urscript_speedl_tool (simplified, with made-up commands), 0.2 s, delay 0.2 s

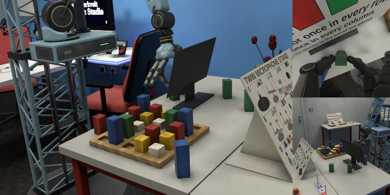R 96 415 1471, 11 97 -22, -90 0 -44, 34, tips 0 -30 176, 30 124 157, 0 27 178, -30 124 157. Camera 1302, -2 31 95, 100 7 0

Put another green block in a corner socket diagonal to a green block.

speedl(in_tool([0.029, 0.015, -0.095, 0.00, 0.00, -0.02]), a=5)
rq_move(229)
set_thumb([0.000, 0.085, -0.029])
set_index([0.000, -0.034, 0.027])
set_middle([0.000, -0.104, -0.049])
set_ring([0.000, -0.034, 0.027])
